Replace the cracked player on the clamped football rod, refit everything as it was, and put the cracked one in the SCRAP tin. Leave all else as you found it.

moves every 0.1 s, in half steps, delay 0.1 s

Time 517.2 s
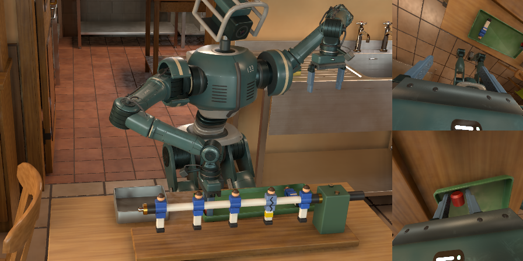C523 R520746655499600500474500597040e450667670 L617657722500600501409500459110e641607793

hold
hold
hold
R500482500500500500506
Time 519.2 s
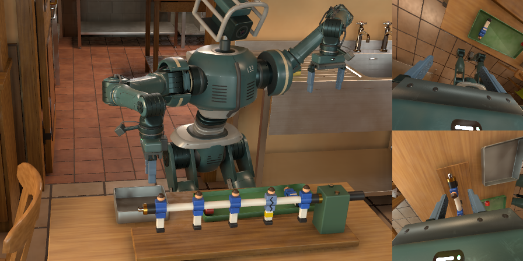C523 R473693606500600500479500598048e444651674 L617657722500600501409500459110e641607793

R482568478
R492582491
R498582496500502500500
R501570498
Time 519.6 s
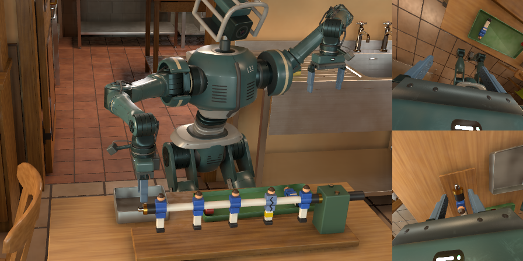C523 R471708603500600500479500598048e444656673 L617657722500600501409500459110e641607793

R500556500
R500534500
R500516500
hold
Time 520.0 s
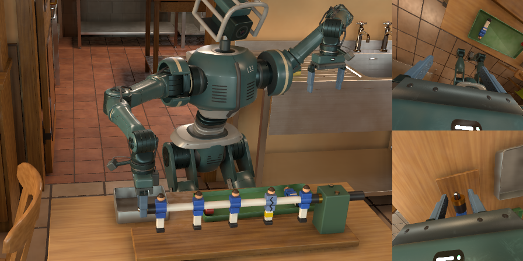C523 R471717603500600500480500598048e444660673 L617657722500600501409500459110e641607793

R502500501
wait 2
R500500500500500500460
R500500500500500500460
R500500500500500500460
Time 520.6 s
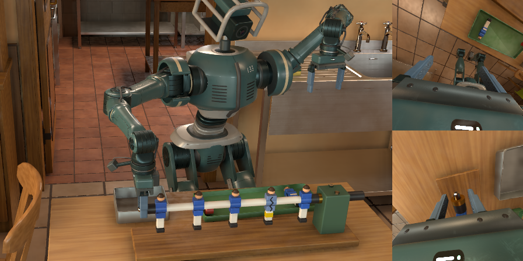C523 R471717603500600500480500598039e444660673 L617657722500600501409500459110e641607793

R500500500500500500465
hold
hold
R497500500
R485500496
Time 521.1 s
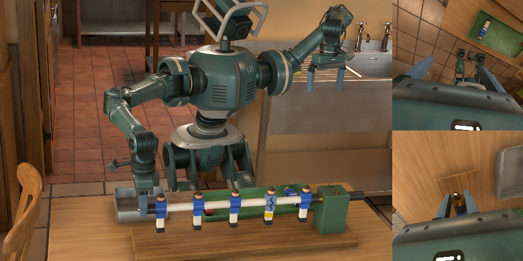C523 R471717603500600500480500598031e444660673 L617657722500600501409500459110e641607793

R468500496
R448500495e488496506
R435500503e477494513
R446502534
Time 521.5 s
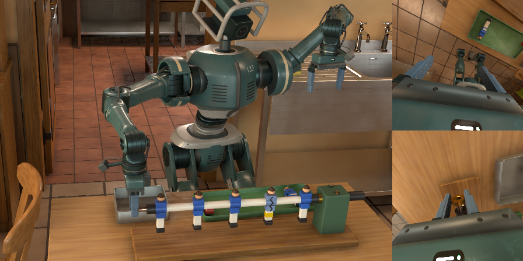C523 R461717602500600500480500598031e441659675 L617657722500600501409500459110e641607793

R476504567500498500500
R513508591
R544512600500498500500
R569518594
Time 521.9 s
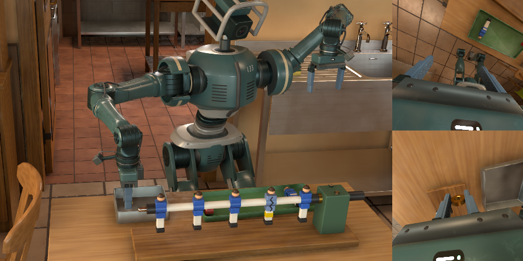C523 R462719620500600499478501598031e427660686 L617657722500600501409500459110e641607793

R584522588501498498500
R590522583
R592522581503498500500
R592524581
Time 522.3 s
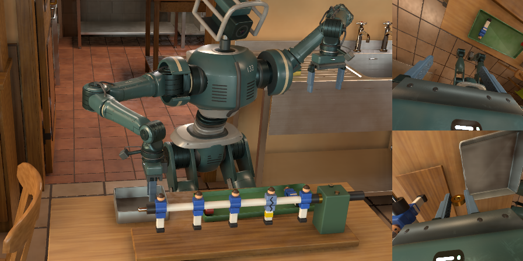C523 R480723638500600500477500597031e425661688 L617657722500600501409500459110e641607793

R592524581500496500500e519498479 Le499500502
R592522581e526498472
R590522580501498498500e536500467
R590524580501498498500e543504460
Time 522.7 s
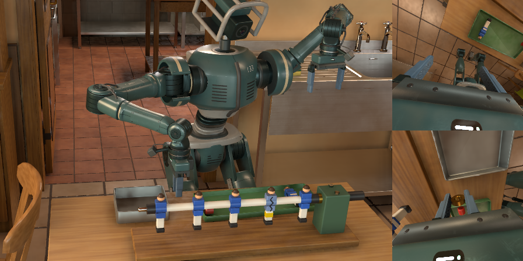C523 R499728655499600499475500597031e430662683 L617657722500600501409500459110e640607793

R585526576501498498500e553506458
R568538563501498498500e554510463
R547550544e545516471
R526556522e531526483
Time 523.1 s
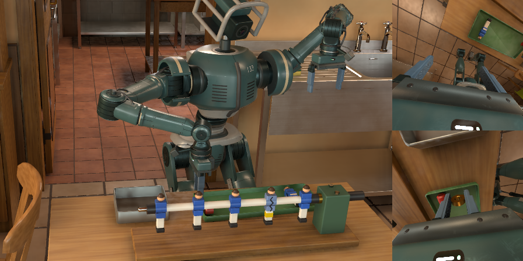C523 R514736669500600500474500596031e441664675 L617657722500600501409500459110e640607793

R509554507e516526492
R500538500e507514498
R498522499
R500512500
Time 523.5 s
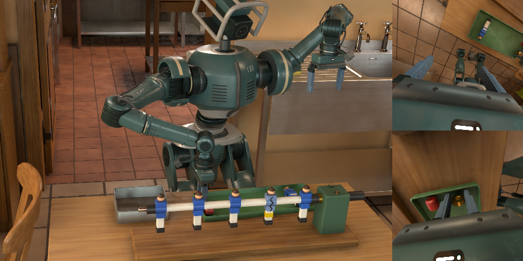C523 R515745670500600500474500597031e443667674 L617657722500600501409500459110e641607793

R500508500
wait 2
R500504500
R500502500
R500500500
R500500500500498500511
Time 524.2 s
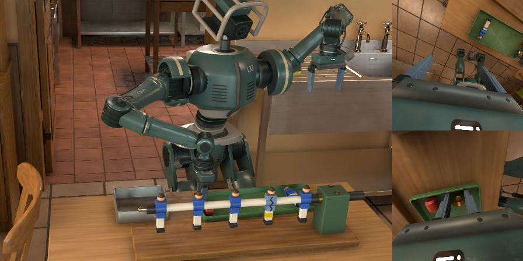C523 R515745670500600500474500597031e443668674 L617657722500600501409500459110e641607793

hold
hold
hold
hold
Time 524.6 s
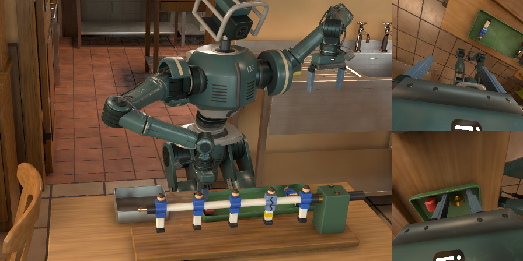C523 R515745670500600500473500596042e443668674 L617657722500600501409500459110e641607793

hold
R500484500500500500506
R498464499
R498434496
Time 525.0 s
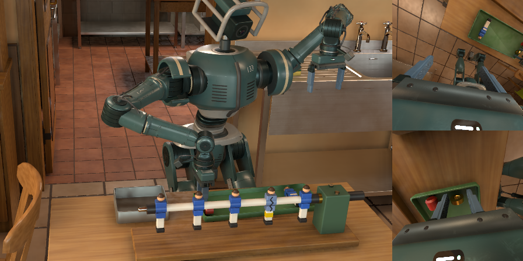C523 R515742670500600500473500596048e443666674 L617657722500600501409500459110e641607793

R493408489
R483398469500502500500
R469404448
R455420427502502501500
